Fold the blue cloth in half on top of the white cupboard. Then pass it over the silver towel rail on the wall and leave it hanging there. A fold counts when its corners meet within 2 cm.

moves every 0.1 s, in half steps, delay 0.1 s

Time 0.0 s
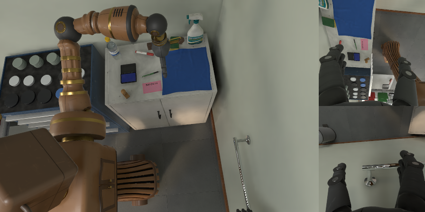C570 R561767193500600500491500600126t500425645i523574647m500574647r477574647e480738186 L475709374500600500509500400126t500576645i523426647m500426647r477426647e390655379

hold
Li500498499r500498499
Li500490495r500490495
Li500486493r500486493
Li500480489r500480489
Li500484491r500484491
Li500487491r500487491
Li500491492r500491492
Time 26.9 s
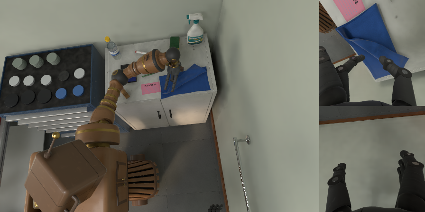C570 R538815191547588504491500600126t500425645i523574647m500574647r477574647e445818182 L486792394502600498539501592034t500527645i523397629m500475646r477397629e406766381

L559502550500472487500
L568508559499466489500
L571512562499464494500
L565514554498470501500
L548510540499478507500
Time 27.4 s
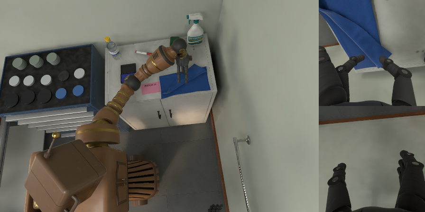C570 R538815191547588504491500600126t500425645i523574647m500574647r477574647e445818182 L502794409512599498514500599034t500527645i523398629m500475646r477398629e426771374

L537506532500482509500
L534506530498482510500
L533506528499484507500
L532506526502484499500
L525504521503488494500
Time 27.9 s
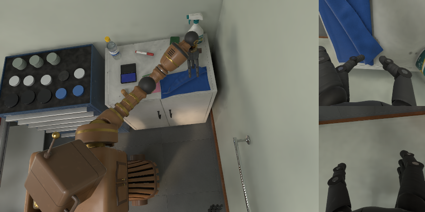C570 R538815191547588504491500600126t500425645i523574647m500574647r477574647e445818182 L513796418505600496496504600034t500527645i523398629m500475646r477398629e448759365

L511502512
hold
L499498503502498499500
hold
hold
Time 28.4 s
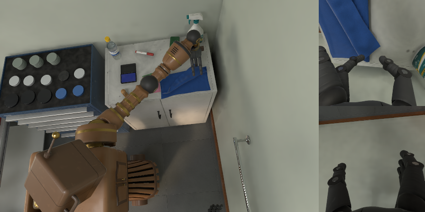C570 R538815191547588504491500600126t500425645i523574647m500574647r477574647e445818182 L516797421508600498490503599034t500527645i523398629m500475646r477398629e451754364

L500516500500502500500
L500534500500504500500
L500548500498504501500
L501554502498504501500
L503550501500504500500
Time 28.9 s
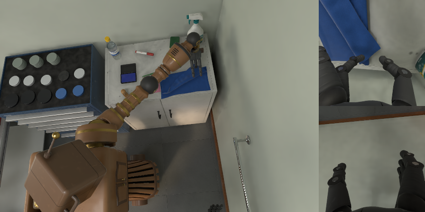C570 R538815191547588504491500600126t500425645i523574647m500574647r477574647e445818182 L516804421507600497492504600034t500527645i523398629m500475646r477398629e451755363

L500542500
L500532500501502502500
L500524500
L500516500
L498512501
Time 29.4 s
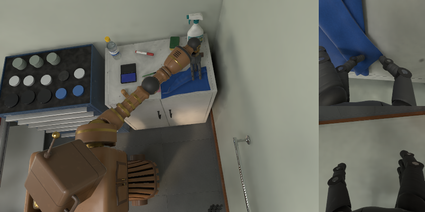C570 R538815191547588504491500600126t500425645i523574647m500574647r477574647e445818182 L517814421506600497494504600034t500527645i523398629m500475646r477398629e453755362

L500508500
L501508502m500499501
L499508503500500500500
Lm500499502
hold
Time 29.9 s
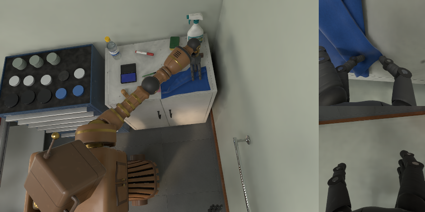C570 R538815191547588504491500600126t500425645i523574647m500574647r477574647e445818182 L517815421507600497494504600034t500527645i523398629m500475646r477398629e453754362

Lt500496500m500502501
L499506498t500495500m500504501
L500504496t500495500
L500504496t500495500m500504500
L501506497t500495500m500504500
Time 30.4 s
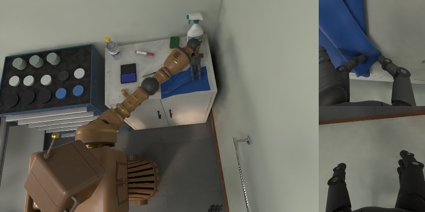C570 R538815191547588504491500600126t500425645i523574647m500574647r477574647e445818182 L517815421507600497494504600027t500523645i523398629m500478646r477398629e452757362

L500506496t500495500m500504500
L500504496t500495500
L500506496t500495500m500503501
L500504496t500495500m500503501
L500504496t500495500m500503501
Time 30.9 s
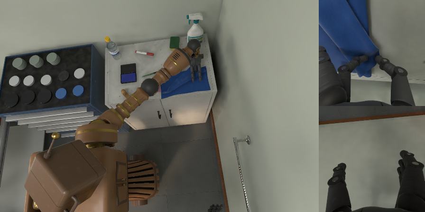C570 R538815191547588504491500600126t500425645i523574647m500574647r477574647e445818182 L517815419507600497494504600016t500517645i523398629m500483646r477398629e451760362

L500506496t500495500m500503501
L500504496t500495500m500503501
L500504496t500495500m500503501
L500506496t500495500m500503501
L500506496t500494500m500504501
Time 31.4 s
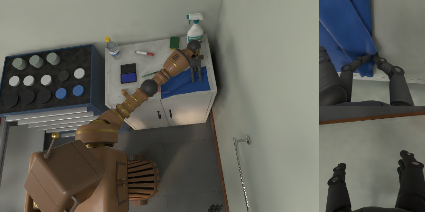C570 R538814191547588504491500600126t500425645i523574647m500574647r477574647e445818182 L517815418507600497494504600004t500511645i523398629m500489646r477398629e450763362

Lt500494499
Lt500497499m500501500
Lt500485493i500501501m500518492r500501501
L499506498t500474485i500504504m500534479r500504504
L500498496t500466478i500507506m500544467r500507506
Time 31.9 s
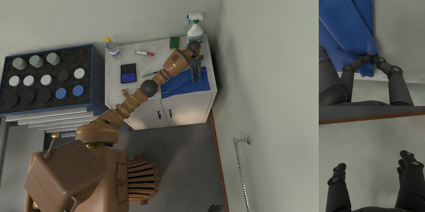C570 R538814191547588504491500600126t500425645i523574647m500574647r477574647e445818182 L517815417507600497494503600002t500510646i523398630m500491646r477398630e449764362

L499486494i500508506r500508506
L498470492i500507505m500542468r500507505
L496456488500498500500i500506505r500506505
L495450482500492500500i500507504r500507504
L494454476501486502500i500507504r500507504
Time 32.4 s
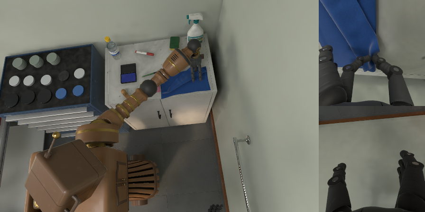C570 R538815191547588504491500600126t500425645i523574647m500574647r477574647e445818182 L516808415507600497493503600000t500509646i523408637m500491646r477408637e448765363

L495458469499478503500i500507504r500507504
L495464462499470503500i500507504r500507504
L500468457500466500500i500507504r500507504
L506476456498468496500
L509486461497474495500
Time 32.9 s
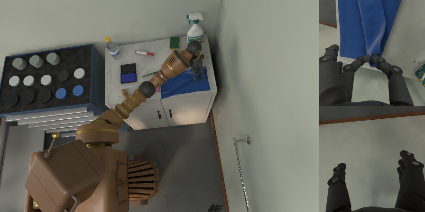C570 R538815191546588504491500600126t500425645i523574647m500574647r477574647e445818182 L516798405507600500468503595000t500509646i523418644m500491646r477418644e445770363

L508492473499482494500i500502501r500502501
L504498486
hold
L499500498498500501500i500501500r500501500
hold
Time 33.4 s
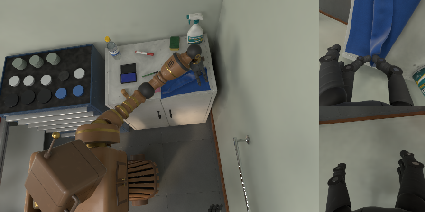C570 R538815191547588504491500600126t500425645i523574647m500574647r477574647e445818182 L518796401510600500458504591000t500509646i523421645m500491646r477421645e443773363

L502498499500498500500i500501500r500501500
L503500494500494496500
L506502486500488491500
L508506473498480492500
L515506465497474495500
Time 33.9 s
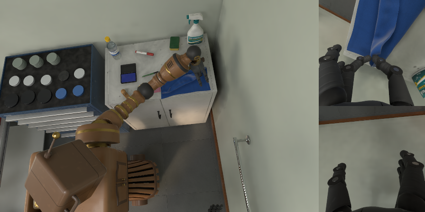C570 R538815191547588504491500600126t500425645i523574647m500574647r477574647e445818182 L519797398514599500452506587000t500509646i523422645m500492646r477422645e442775363

L518508461496470497500
L519510463495470498500
L519514467496476500500
R498496501 L518518479496480505500
R502498504 L523524492497482511500
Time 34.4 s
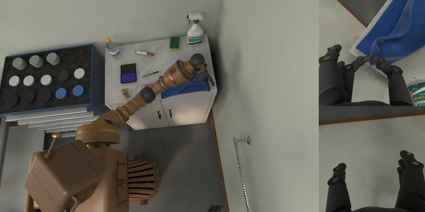C570 R537814190547588504491500600126t500425645i523574647m500574647r477574647e445818182 L525800388515599500432510573000t500509646i523422645m500492646r477422645e444779359

R505502504 L527530499500486516500
L528532497500488516500
L522526495498490513500
L515516494498492505500
L515512494500494500500
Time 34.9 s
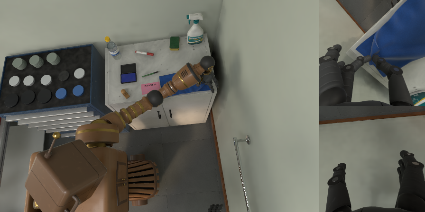C570 R538815191547588505491500600126t500425645i523574647m500574647r477574647e445818183 L530808388502600499422503563000t500509646i523422645m500492646r477422645e456774351

L510508497499498498500
R500500500 L504502498
R500498500 L502498499
hold
L498498501
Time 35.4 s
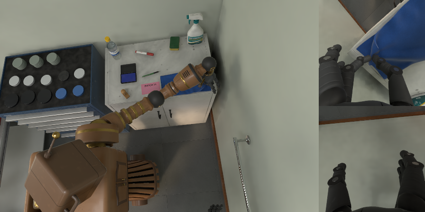C570 R538814191547588504491500600126t500425645i523574647m500574647r477574647e445818182 L533809387503600498422503562000t500509646i523422645m500492646r477422645e458773349

hold
hold
Lt500468479m500541470
Lt500480488i500494497m500528482r500494497
Lt500507497i500484491m500498497r500484491
Lt500526499i500483490m500475501r500483490
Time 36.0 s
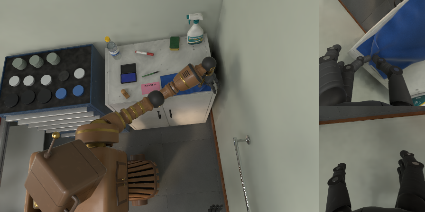C570 R538814191547588504491500600126t500425645i523574647m500574647r477574647e445818182 L532809387503600498422503562001t500510646i523420644m500491646r477420644e458773349

Lt500529499i500486491m500471501r500486491
R498500501 Lt500527500i500488491m500472502r500488491
Lt500514500i500491493m500487500r500491493
Lt500505500m500497500
hold
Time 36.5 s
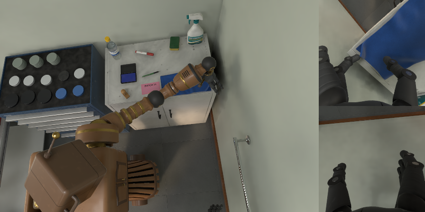C570 R538815191547588504491500600126t500425645i523574647m500574647r477574647e445818182 L532809387503600498421503562057t500538645i523399631m500463646r477399631e457773349

hold
Lt500499500
hold
hold
L499498498
hold
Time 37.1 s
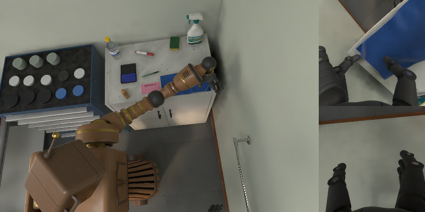C570 R538815191547588504491500600126t500425645i523574647m500574647r477574647e445818182 L532809387503600498421503562056t500538645i523398629m500464646r477398629e457773350

hold
L500498500
R500498500 L500490500
L501480497
L503466496499500498500
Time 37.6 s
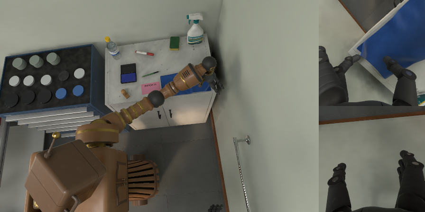C570 R538814191547588504491500600126t500425645i523574647m500574647r477574647e445818182 L533808387503600498422503562056t500538645i523398629m500464646r477398629e458773349

L504456495
L506454499500500496500
L509460500499500494500
L512476505497502495500
L515490510
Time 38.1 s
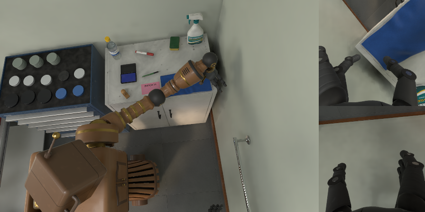C570 R538814191547588504491500600126t500425645i523574647m500574647r477574647e445818182 L535797387507600497422507562056t500538645i523398629m500464646r477398629e459768350

L510498506499502498500
R500500500 L503500501499500498500
L498500501
hold
L500500500
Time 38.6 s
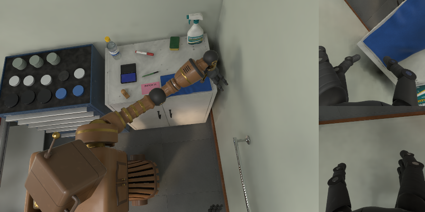C570 R538815191547588504491500600126t500425645i523574647m500574647r477574647e445818182 L536797388508600496422509563056t500538645i523398629m500464646r477398629e461765350

L496512500501502502500
L491524500
L487536500502504504500
L483542502502506504500
L483544502502506504500
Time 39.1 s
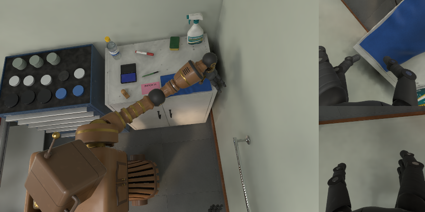C570 R538815191547588504491500600126t500425645i523574647m500574647r477574647e445818182 L534803388506600497424506565056t500538645i523398629m500464646r477398629e459768350

L485542501503504505500
L491534500
L495526498
L496518500
L498516501
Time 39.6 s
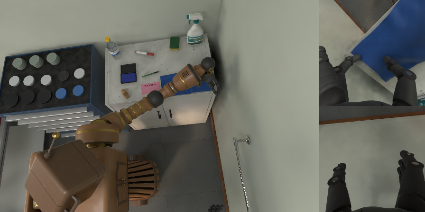C570 R538815191547588504491500600126t500425645i523574647m500574647r477574647e445818182 L531813388503600498425503566056t500538645i523398629m500464646r477398629e456774350

L500512500
L500510500
L500506500
hold
hold
Lt500495500m500505500
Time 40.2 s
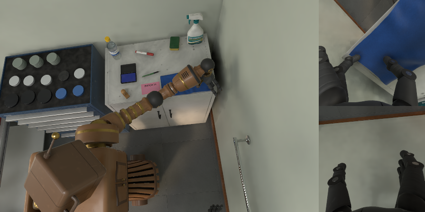C570 R538814191547588504491500600126t500425645i523574647m500574647r477574647e445818182 L531815389503600498425503566056t500537645i523398629m500464646r477398629e456775350

hold
hold
Lt500495500m500505500
Lm500505500
Lt500495500m500505500
Lt500495500m500505500
